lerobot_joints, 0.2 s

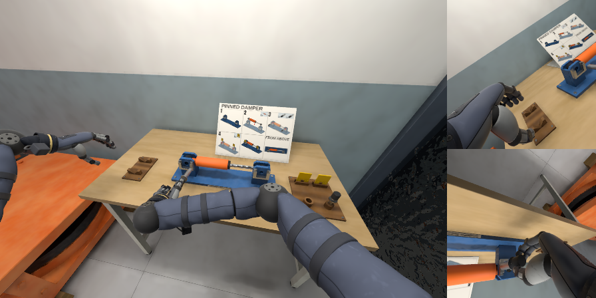R joints 70 -16 -96 83 14 -91 -50, 522 183 106, 97 -23 -3, 9 49 -87, 16, tips 15 32 124, 24 64 125, 5 62 125, -10 43 56, -22 42 51. L joints 31 57 5 81 86 -74 -27, 580 479 203, 26 -25 -93, -88 34 -34, 62, tips 15 -9 124, 21 -86 125, 4 -85 125, -13 -86 121, -27 -88 109. Torso joints 663. Head 1 37. Camera 137 3 569, 80 2 -60, 2 -100 0
{"right_j1.pos": 69.6, "right_j2.pos": -15.5, "right_j3.pos": -96.0, "right_j4.pos": 83.0, "right_j5.pos": 14.0, "right_j6.pos": -90.9, "right_j7.pos": -50.1, "right_grip.pos": 17, "right_thumb_x.pos": 15.1, "right_thumb_y.pos": 32.1, "right_thumb_z.pos": 124.3, "right_index_x.pos": 23.6, "right_index_y.pos": 64.3, "right_index_z.pos": 125.3, "right_middle_x.pos": 5.5, "right_middle_y.pos": 62.4, "right_middle_z.pos": 125.1, "right_ring_x.pos": -9.9, "right_ring_y.pos": 43.4, "right_ring_z.pos": 55.6, "right_little_x.pos": -21.8, "right_little_y.pos": 41.6, "right_little_z.pos": 50.8, "left_j1.pos": 31.1, "left_j2.pos": 57.3, "left_j3.pos": 5.5, "left_j4.pos": 81.2, "left_j5.pos": 85.5, "left_j6.pos": -74.0, "left_j7.pos": -27.1, "left_grip.pos": 64, "left_thumb_x.pos": 15.3, "left_thumb_y.pos": -8.7, "left_thumb_z.pos": 124.1, "left_index_x.pos": 20.9, "left_index_y.pos": -85.6, "left_index_z.pos": 125.3, "left_middle_x.pos": 4.1, "left_middle_y.pos": -85.5, "left_middle_z.pos": 125.0, "left_ring_x.pos": -12.5, "left_ring_y.pos": -85.9, "left_ring_z.pos": 121.5, "left_little_x.pos": -27.2, "left_little_y.pos": -88.0, "left_little_z.pos": 108.8, "t1.pos": 662.8, "pan.pos": 1.3, "tilt.pos": 37.0}

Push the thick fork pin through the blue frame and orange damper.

{"right_j1.pos": 66.8, "right_j2.pos": -16.7, "right_j3.pos": -94.2, "right_j4.pos": 79.0, "right_j5.pos": 10.9, "right_j6.pos": -87.4, "right_j7.pos": -58.8, "right_grip.pos": 1, "right_thumb_x.pos": 16.1, "right_thumb_y.pos": 52.6, "right_thumb_z.pos": 117.3, "right_index_x.pos": 22.0, "right_index_y.pos": 52.6, "right_index_z.pos": 121.8, "right_middle_x.pos": 5.5, "right_middle_y.pos": 52.8, "right_middle_z.pos": 121.3, "right_ring_x.pos": -10.1, "right_ring_y.pos": 42.8, "right_ring_z.pos": 55.8, "right_little_x.pos": -21.5, "right_little_y.pos": 41.6, "right_little_z.pos": 50.8, "left_j1.pos": 31.0, "left_j2.pos": 57.3, "left_j3.pos": 5.4, "left_j4.pos": 81.4, "left_j5.pos": 85.4, "left_j6.pos": -74.0, "left_j7.pos": -26.9, "left_grip.pos": 64, "left_thumb_x.pos": 15.4, "left_thumb_y.pos": -8.8, "left_thumb_z.pos": 124.1, "left_index_x.pos": 20.9, "left_index_y.pos": -86.1, "left_index_z.pos": 125.2, "left_middle_x.pos": 4.1, "left_middle_y.pos": -85.9, "left_middle_z.pos": 124.9, "left_ring_x.pos": -12.5, "left_ring_y.pos": -85.6, "left_ring_z.pos": 121.5, "left_little_x.pos": -27.2, "left_little_y.pos": -88.0, "left_little_z.pos": 108.8, "t1.pos": 662.9, "pan.pos": 1.4, "tilt.pos": 37.0}
